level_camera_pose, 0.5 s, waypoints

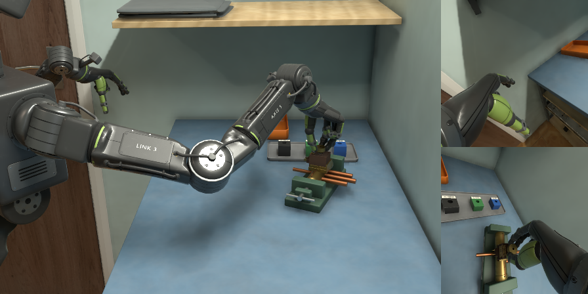R 236 533 1206, -1 100 -1, 85 1 53, 16, tips 16 30 124, 24 60 125, 5 62 125, -9 40 64, -21 39 57. L -342 514 1551, 34 94 8, -35 20 -91, 96, tips 15 12 123, 24 -105 124, 6 -106 125, -10 -40 67, -21 -39 59. Base. Camera 653, -1 40 92, 100 3 0
R559633552499600499585501553016t500500500i500500500m500500500r500500500l500500500 L415629638534594508465520409096t500500500i500500500m500500500r500500500l500500500 B500500500

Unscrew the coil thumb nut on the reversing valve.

R559633551500600501524499597001t500513496i498492497m500492497r500500495l500500496 L414629638
